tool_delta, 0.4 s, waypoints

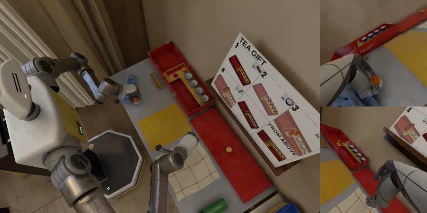R 77 986 227, 11 98 13, 64 -17 74, 35, tips 13 16 134, 16 86 136, 7 47 80, -11 43 71. L -221 1122 532, 7 99 -12, -88 0 -48, 15, tips 15 -29 134, 17 -72 136, 7 -48 68, -11 -47 60. Base. Camera 1169, -6 92 39, 100 6 0

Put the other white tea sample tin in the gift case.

R500500500500500500501t501500500i500500500m500501499r500500500 L508483434500500500485t501487497i501513497m500500500r500500500 B500500500
